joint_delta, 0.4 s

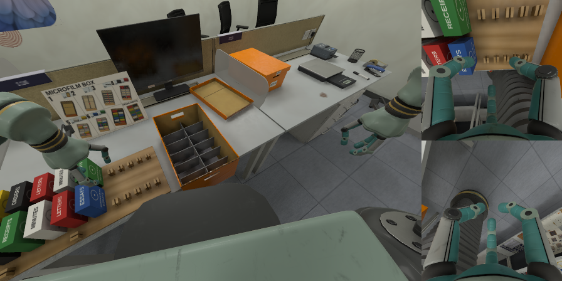R joints 56 100 -53 112 -119 112 -54, 291 -545 230, -2 1 -100, -86 -50 1, 28, tips 0 -22 147, 19 11 147, -19 11 147. L joints 98 70 -97 128 -122 107 -19, 368 330 195, 0 0 -100, 74 -67 0, 71, tips 0 44 146, 38 -22 146, -38 -22 147. Torso joints 346. Base. Head -10 52. Camera 98 -14 624, 60 -11 -79, -17 -98 0

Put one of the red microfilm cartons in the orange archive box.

R499499501500499501500500t500501500i500500500m500500500 L522687470467464522106500t500500500i500500500m501500500 B500500500
